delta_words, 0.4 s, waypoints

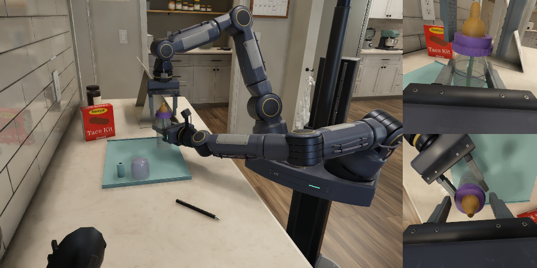R -130 330 1012, -1 100 0, -97 -1 -25, 72. L -137 384 1018, -70 0 71, 71 1 70, 54. Base. Camera 480, 1 38 93, 100 -3 0

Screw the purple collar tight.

R right 1 up 1 ccw 51 L right 0 close 10 B500500500
